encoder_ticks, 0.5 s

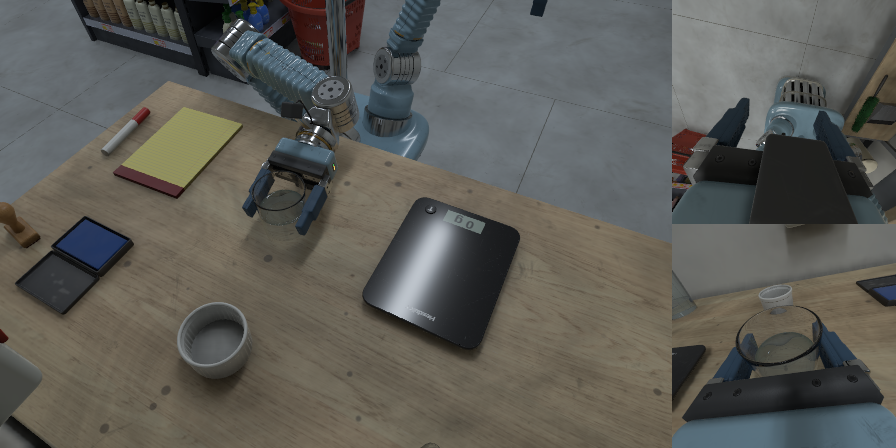R joints 5 -30 -14 112 -102 68 -95, 230 -644 954, 7 -97 -22, -100 -7 0, 81. L joints -36 13 -15 58 -17 115 14, 425 202 942, 0 0 -100, 0 -100 0, 94. Torso joints 234. Camera 546 -964 1471, -34 52 -78, 87 49 -6
2099,1710,1886,3327,886,2821,962,81,1644,2199,1878,2712,1855,3358,2212,94,234

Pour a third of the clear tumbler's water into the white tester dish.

2087,1720,1879,3259,908,2817,893,72,1644,2200,1878,2709,1855,3360,2211,94,233
